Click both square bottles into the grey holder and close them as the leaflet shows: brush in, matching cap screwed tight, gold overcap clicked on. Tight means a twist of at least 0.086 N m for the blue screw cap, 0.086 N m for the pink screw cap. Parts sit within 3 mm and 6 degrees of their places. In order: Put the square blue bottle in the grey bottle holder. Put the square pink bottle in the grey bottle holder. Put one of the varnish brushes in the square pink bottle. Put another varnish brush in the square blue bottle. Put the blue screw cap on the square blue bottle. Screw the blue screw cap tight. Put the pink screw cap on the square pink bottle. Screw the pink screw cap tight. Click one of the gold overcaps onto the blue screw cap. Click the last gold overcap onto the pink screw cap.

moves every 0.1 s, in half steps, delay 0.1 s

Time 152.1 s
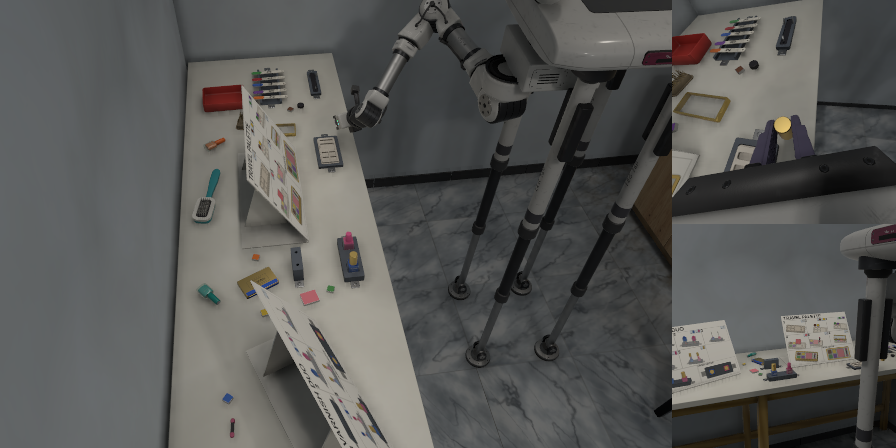C548 R508802644464563569589500546021e577714658

R490454386500484500500
R490460382500482500500
R493466380500482500500
R495472376500482500500e429498444
R495478376500482500500e425486432
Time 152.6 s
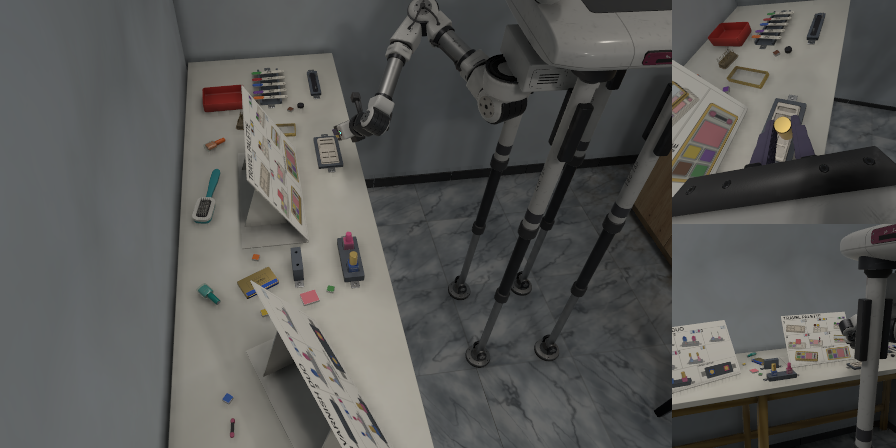C548 R505792614454563563581500559021e563714649

R495484374500480500500e426490426
R497492374500478500500e430502427
R501502372500474500500
R505506372500470500500
R507508372500468500500
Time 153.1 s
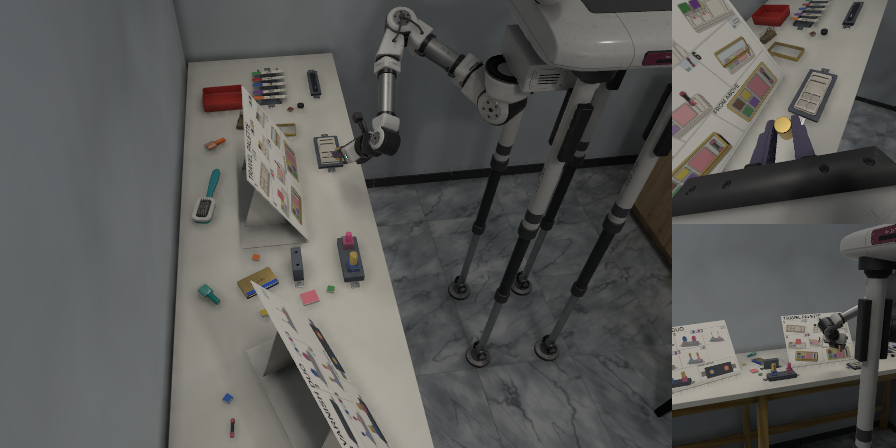C548 R505789581443563553567500574021e545714630

R511508372500466500500
R515506370500462500500
R517502370498458500500
R519500370498456500500e472500419
R521502370500454500500e474500423
